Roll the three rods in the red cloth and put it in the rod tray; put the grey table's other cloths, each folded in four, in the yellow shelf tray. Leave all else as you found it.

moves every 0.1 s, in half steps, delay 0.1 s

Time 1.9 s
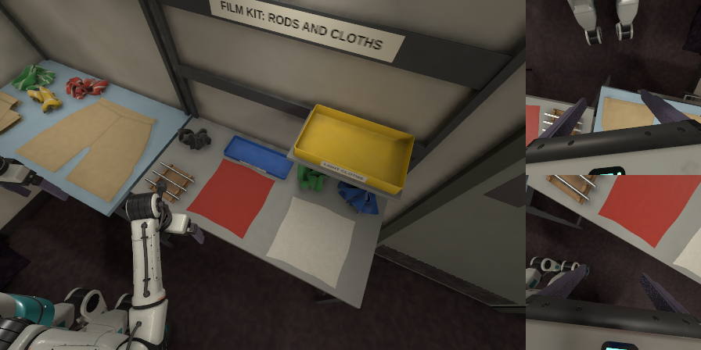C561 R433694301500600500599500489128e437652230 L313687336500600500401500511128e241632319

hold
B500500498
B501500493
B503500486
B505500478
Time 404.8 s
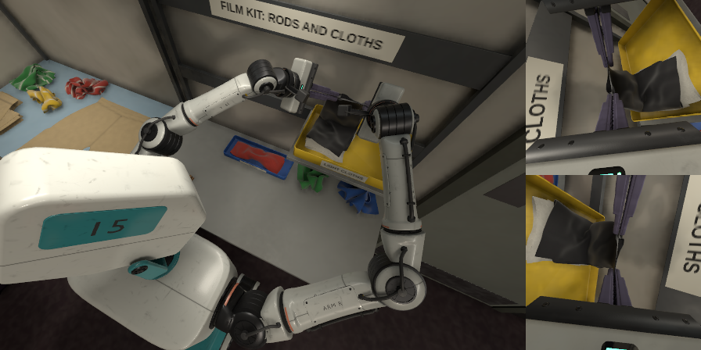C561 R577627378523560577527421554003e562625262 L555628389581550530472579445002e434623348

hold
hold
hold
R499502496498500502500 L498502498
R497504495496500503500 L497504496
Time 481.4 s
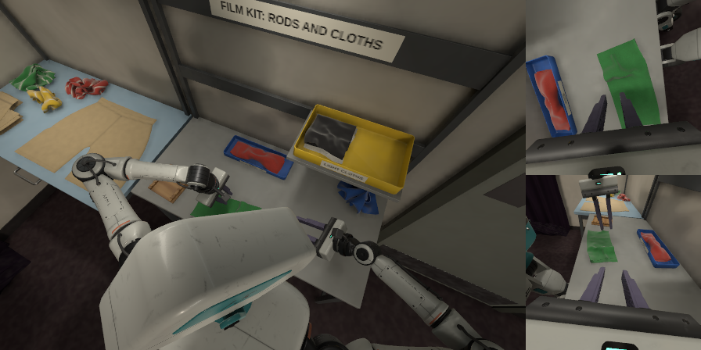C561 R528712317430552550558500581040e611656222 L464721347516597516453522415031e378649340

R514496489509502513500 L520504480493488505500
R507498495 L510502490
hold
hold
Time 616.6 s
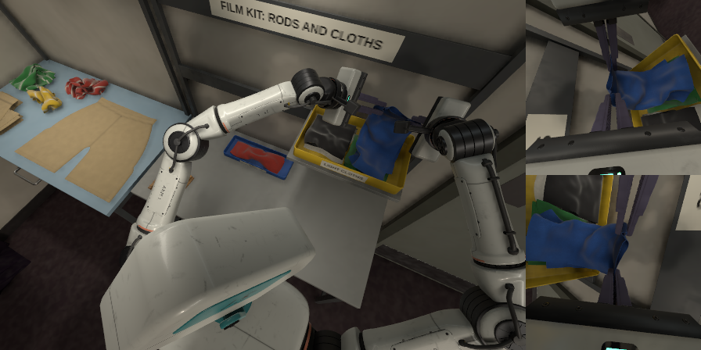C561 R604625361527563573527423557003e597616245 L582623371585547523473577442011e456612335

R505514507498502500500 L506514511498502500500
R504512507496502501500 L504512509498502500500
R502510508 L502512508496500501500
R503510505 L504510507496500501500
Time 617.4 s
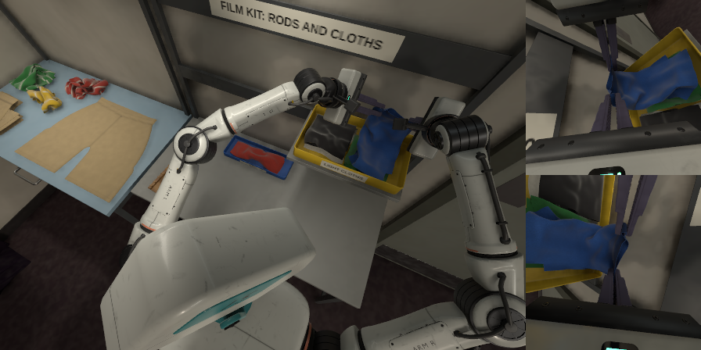C561 R606630363526566570530425560003e596617249 L584627374585549520471575440011e459617336

hold
R500502500500500500500
L500500500
hold
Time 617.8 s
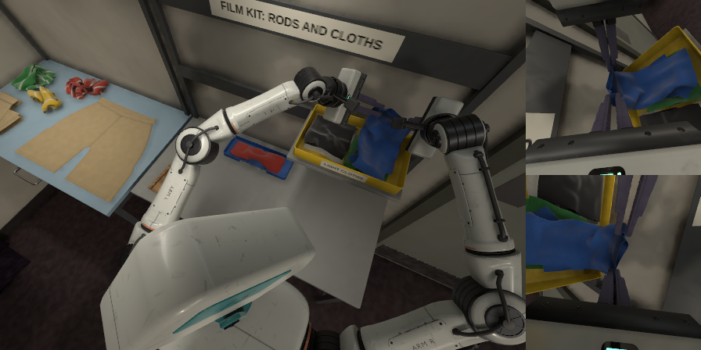C561 R606630364527567570530426560003e596617250 L584628374585550519470574440011e461618336

hold
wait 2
R500496500 L500496500500498500500
R500494502 L500494502500498498500
R501490504500498498500e494490501 L500490502
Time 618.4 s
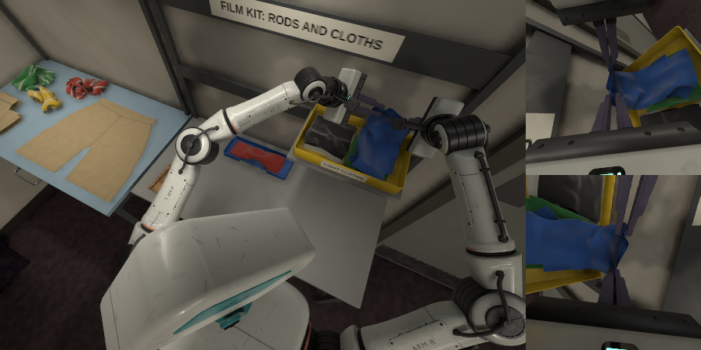C561 R606630364527567570530426560003e596617250 L584628374584550519470574440011e461618336

R503486504 L501488504502498500500
R503482504502500500500 L503482504504498499500
R503478505504500499500 L503478505504498499500
R504474507505498497500 L504474507506498499500
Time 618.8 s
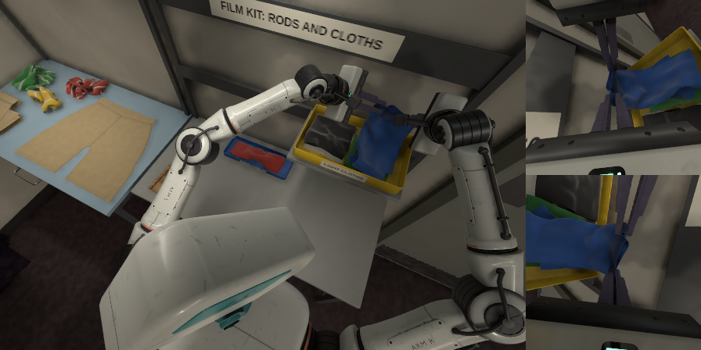C561 R606627365527566570529425560003e595616250 L585625375585549521472575441011e461617335

R502472508505498497500 L502472508505498497500
R501472506506498499500 L501474506505498497500
R501474506506498499500 L501476504505498497500
R503478505505498497500 L501480504505498497500
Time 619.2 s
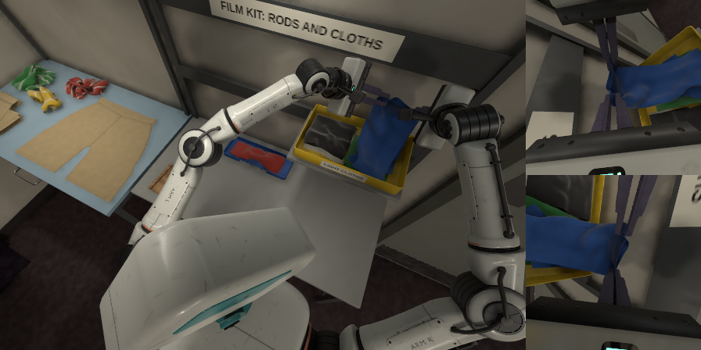C561 R607621366527563573527422557003e594615251 L585619376585547524473578443011e464616333

R503484504 L501484504
R501488504504498499500 L501490504502498500500
R500492502 L500494502
hold
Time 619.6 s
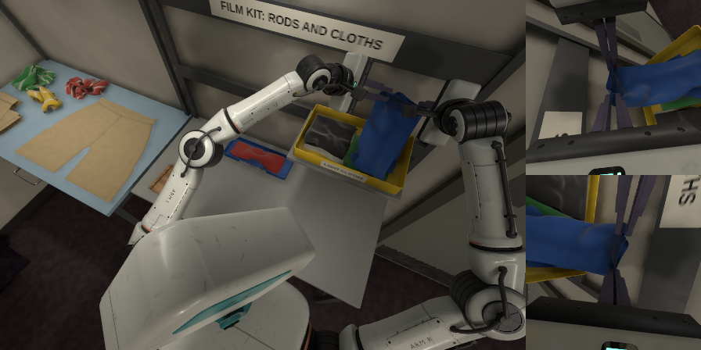C561 R607617367527560575525420555003e593614251 L585616377585545526475580445011e464615331

hold
hold
hold
R500498498 L500498498
R497496496498500500500 L497496495
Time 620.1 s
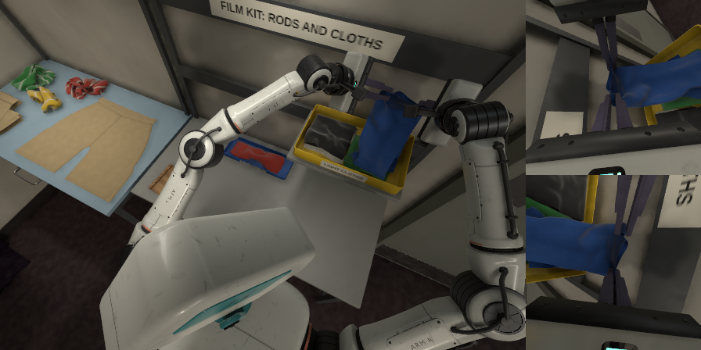C561 R607617367526560576525420555003e593614251 L585615377585545527475580445011e464615331

R495494493496500501500 L496496491
R494494491496498501500 L494494491500498500500
R494492489496498501500 L494492489
R493490485495498503500 L493490485
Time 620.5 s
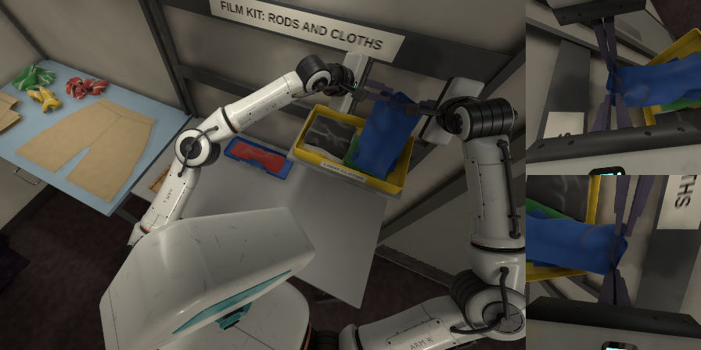C561 R606616366525562574525422557003e593613252 L584614375585545527476580445011e463613331

R491490484493498504500 L490490482498498500500
R490488482493498504500 L487486478
R489484476492498502500 L486484472500498500500
R486482472491498504500e483480497 L486482468498496502500
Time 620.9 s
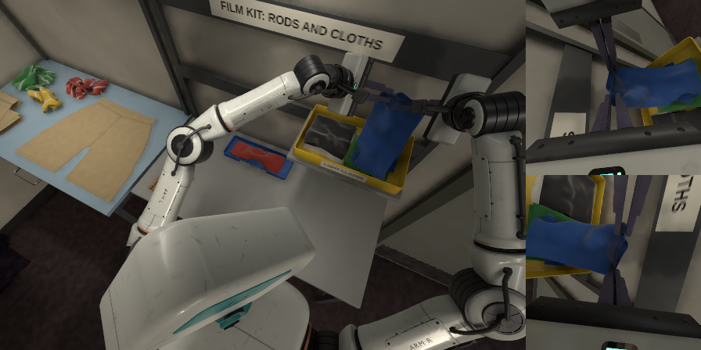C561 R604613362523566571526425561003e591612252 L582612371585545528477579444011e459610331

R484478471489496504500 L483478467e480470482
R484476469489496504500 L483476465498496500500e478468482
R483476467491496504500 L480474463498496500500e478470482
R483476465491496504500 L480474461496496503500
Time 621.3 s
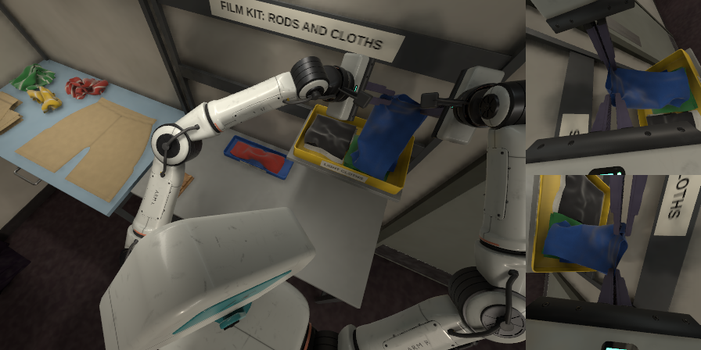C561 R601608355519572567526431567003e588607251 L579607363584546530478579442011e454604328

R483474465491496504500 L480472461496496503500
R481474465492494502500 L482472461496496501500
R481474467492496502500 L482474463496496501500
R486474468492496502500 L483474465498496500500
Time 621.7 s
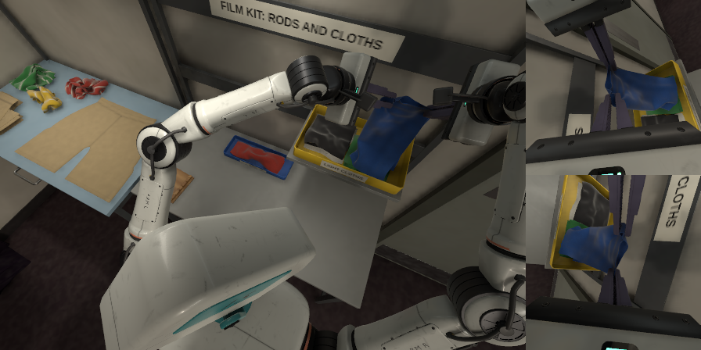C561 R597603347515576563525435572003e585604251 L574601355582547532479577440011e451598323

R486476472494496501500 L485476466498496502500
R487478474496496503500 L486476470496498503500
R489480478496498503500 L489480476496498501500
R490480482496498501500 L490482480
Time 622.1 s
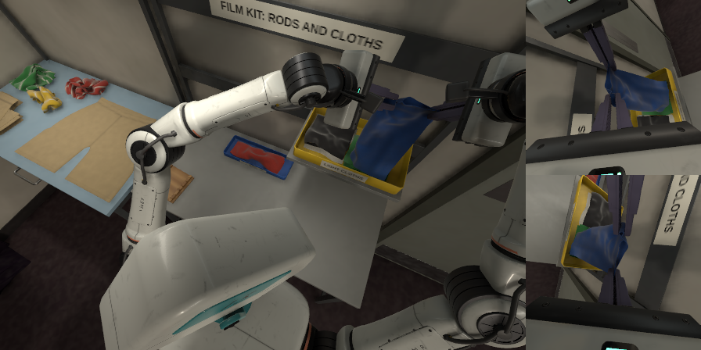C561 R594597341512579560524439575003e581601251 L571595348581549533480575437011e449594319

R491484484 L491484484498498500500
R493486487498498500500 L491486485
R496490489 L495490487
R495492493498500500500 L496492491500498500500
